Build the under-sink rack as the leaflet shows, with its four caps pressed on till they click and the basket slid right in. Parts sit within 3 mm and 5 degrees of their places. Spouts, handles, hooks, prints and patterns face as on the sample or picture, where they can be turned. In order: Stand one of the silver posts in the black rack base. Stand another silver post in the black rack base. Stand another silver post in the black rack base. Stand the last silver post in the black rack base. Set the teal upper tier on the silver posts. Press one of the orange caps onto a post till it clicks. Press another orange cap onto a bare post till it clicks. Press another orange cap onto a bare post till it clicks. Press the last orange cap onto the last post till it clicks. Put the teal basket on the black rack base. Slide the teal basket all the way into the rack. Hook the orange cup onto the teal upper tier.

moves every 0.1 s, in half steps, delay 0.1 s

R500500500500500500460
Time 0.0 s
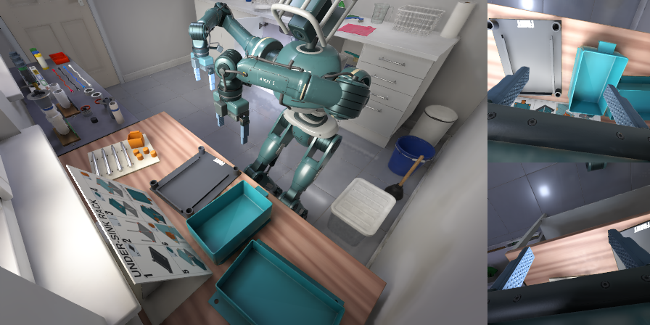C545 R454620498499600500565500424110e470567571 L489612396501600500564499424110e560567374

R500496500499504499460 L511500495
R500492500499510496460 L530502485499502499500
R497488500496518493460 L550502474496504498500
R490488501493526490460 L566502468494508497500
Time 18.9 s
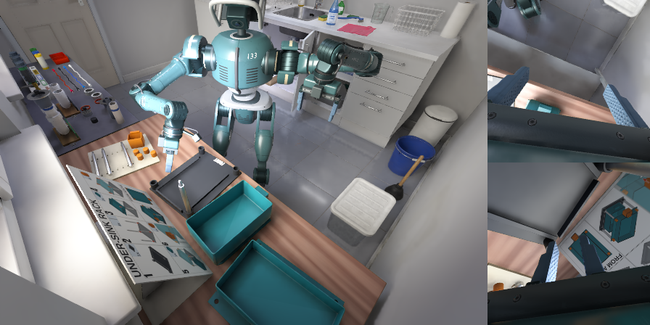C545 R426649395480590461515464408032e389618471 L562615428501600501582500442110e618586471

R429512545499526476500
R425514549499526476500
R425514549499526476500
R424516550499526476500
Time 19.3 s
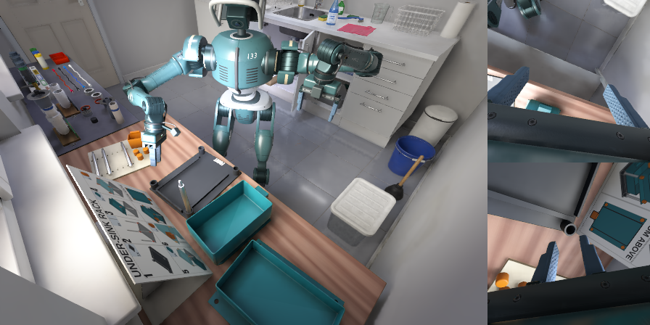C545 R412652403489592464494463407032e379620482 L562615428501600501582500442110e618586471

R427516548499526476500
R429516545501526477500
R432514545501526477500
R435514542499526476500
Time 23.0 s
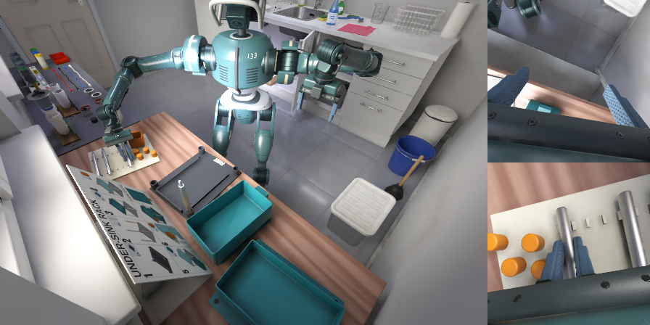C545 R369676431528586457416500445016e362613528 L562615428501600501582500442110e618586471

R506452492508490514500
R515458483512486522500
R526460470515484527500
R538462459516484529500
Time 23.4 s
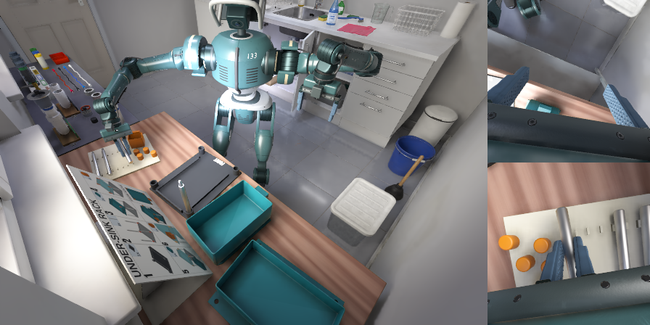C545 R372666428518593467423492437016e362614522 L562615428501600501582500442110e618586471

R554466449516484529500
R564472448516484529500
R566478448518484530500
R562484449518484530500
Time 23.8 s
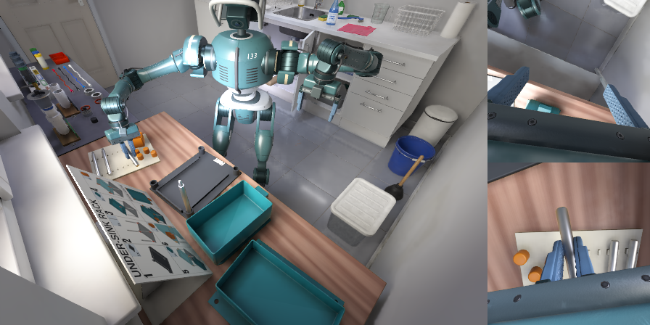C545 R383660419502597478432485428016e366619506 L562615428501600501582500442110e618586471

R556488455516486529500
R551490460516486529500
R542492466518486530500
R536492471518486530500
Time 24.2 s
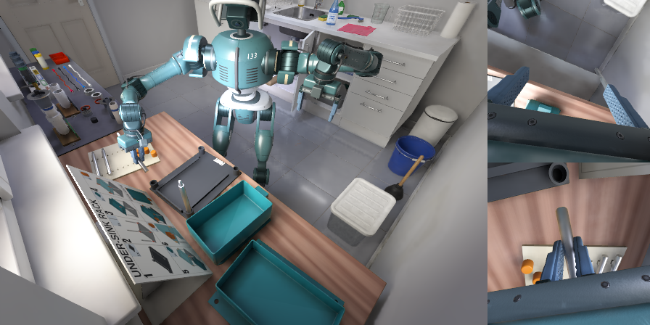C545 R395657409482598489444481419016e376620486 L562615428501600501582500442110e618586471

R532492475516486529500e544476442
R528492477516484529500e543460443
R523494478518484530500e544454447
R520494481518486530500e547452450
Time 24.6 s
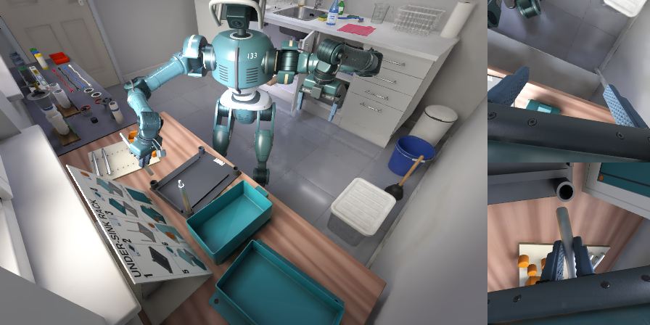C545 R402655403457591500460481410016e389612469 L562615428501600501582500442110e618586471

R519494482516486529500e548460457
R519492482516486529500e552462462
R517494483516486529500e558462459
R517496483518486530500e562466463
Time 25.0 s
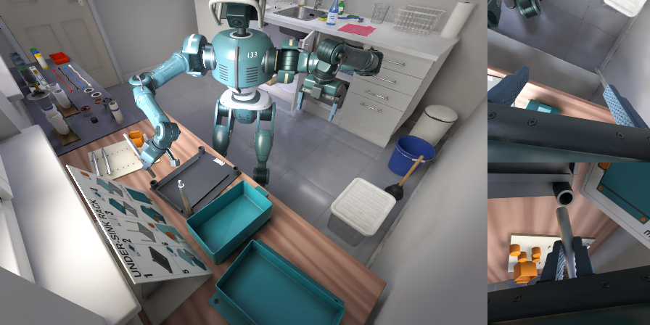C545 R406654400440580504472484405016e397605462 L562615428501600501582500442110e618585471

R515496483518486530500e563474468
R513494485516486529500e564478472 Le501498501
R512500486516486529500e563490476
R510502488515486527500e558504483
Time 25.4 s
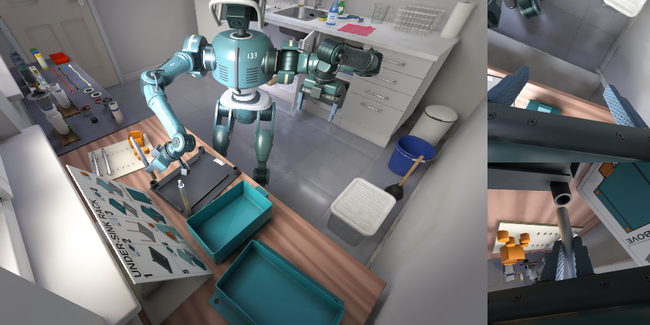C545 R409654397423564507484492402016e411599455 L562615428501600501582500442110e618586471

R506504492512488522500
R502506496509492516500
hold
hold
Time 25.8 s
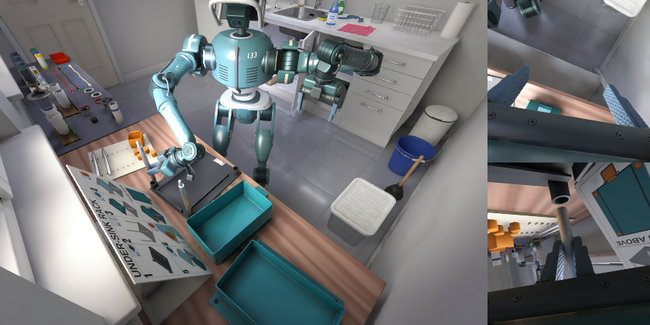C545 R410655395414551506492498400016e420601452 L562615428501600501582500442110e618585471

R500500500500500500500
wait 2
R496506498
R492512497
R493516498503500500500
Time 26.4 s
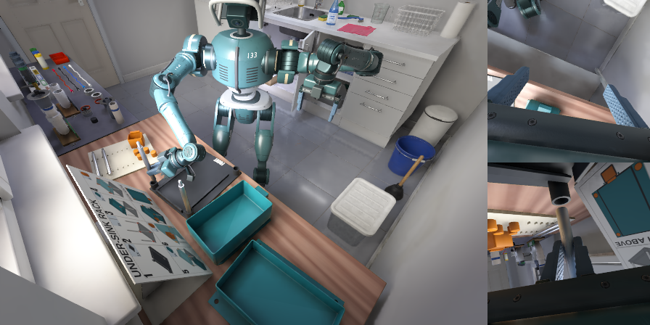C545 R410655395414551506493498400016e421601452 L562615428501600501582500442110e618585471

R494516500
R497516500
R499514501
R500508500
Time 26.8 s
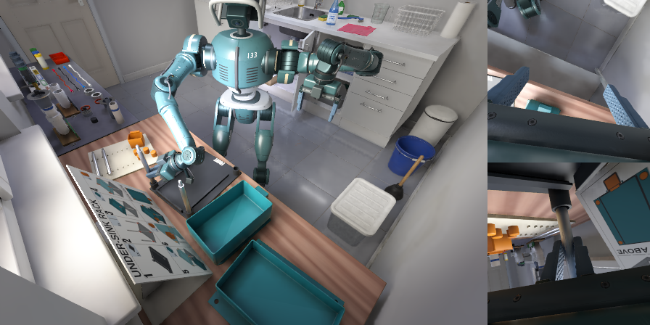C545 R408659394414551506492500400016e421604452 L562615428501600501582500442110e618585471

R500506500501500499500
hold
hold
R501516501
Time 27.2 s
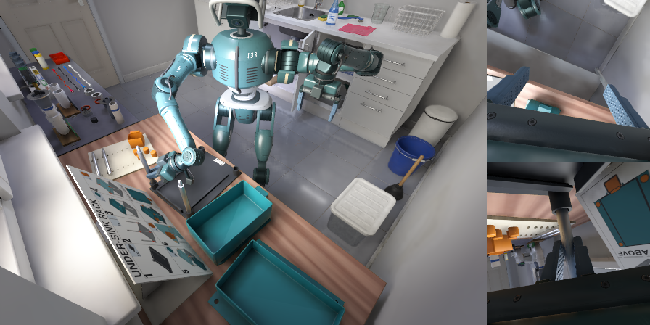C545 R408659394414551507492500400016e422604452 L562615428501600501582500442110e618585471

R501528501
R500534503502500496500
R500538503
R500540503
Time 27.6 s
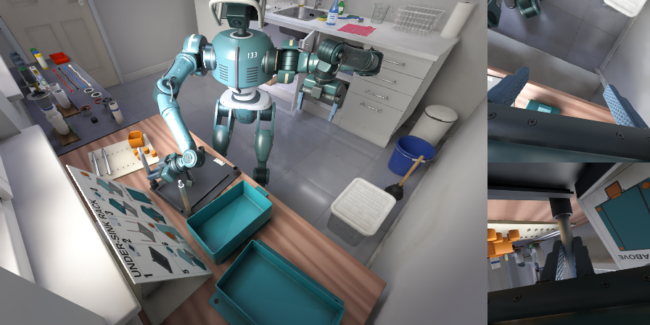C545 R408662394414550506492499400016e423606452 L563615428501600501582500442110e618585471

R500538503
R500528503
hold
hold
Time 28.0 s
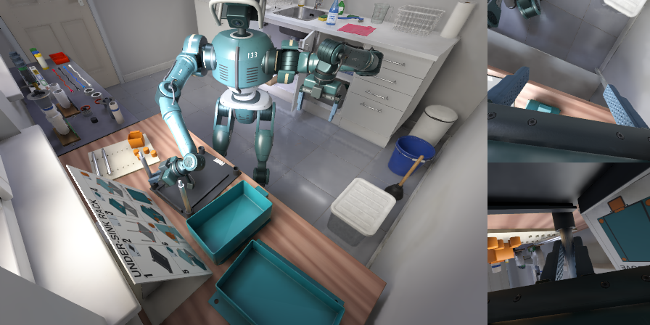C545 R408666394414551506492499400016e424609452 L563615428501600501582500442110e618585471

R501510501
R501502501501500499516
hold
R500498500
hold
